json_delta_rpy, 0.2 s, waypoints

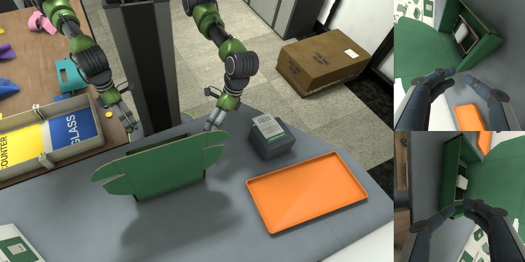R 368 -92 133, 70 35 -62, 55 28 79, 15, tips 0 -17 146, 12 16 147, -12 15 146. L 454 161 140, 54 -58 -61, -47 40 -79, 15, tips 0 17 145, 12 -16 147, -12 -16 146. Base. Camera 872 24 821, -54 12 -84, 21 98 0

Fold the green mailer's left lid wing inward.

{"right": {"position": {"x": -0.1, "y": -0.1, "z": 0.0}, "rotation": {"roll": 0.0, "pitch": -0.1, "yaw": 0.0}, "thumb": {"thumb_x": 0.0, "thumb_y": -0.3, "thumb_z": 0.6}, "index": {"index_x": 0.0, "index_y": 0.0, "index_z": 0.1}, "middle": {"middle_x": 0.0, "middle_y": 0.6, "middle_z": 0.5}}, "left": {"position": {"x": 0.0, "y": -0.1, "z": 0.0}, "thumb": {"thumb_x": 0.0, "thumb_y": -0.3, "thumb_z": 0.2}, "index": {"index_x": 0.0, "index_y": 0.1, "index_z": 0.0}, "middle": {"middle_x": 0.0, "middle_y": -0.3, "middle_z": -0.2}}, "base": {"forward": 6.7, "left": -11.4, "turn_left": 4.2}}
